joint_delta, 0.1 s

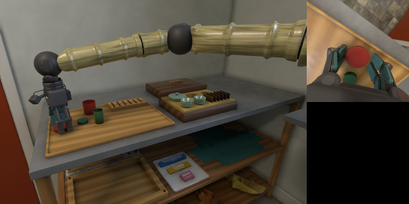R joints 92 18 78 61 97 81 -24, 952 -55 25, 0 0 -100, 91 -41 0, 71. Torso joints 597. Camera 380 364 349, 38 -86 -36, -92 -40 -1

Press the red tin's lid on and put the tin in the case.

R500500500499500500499479
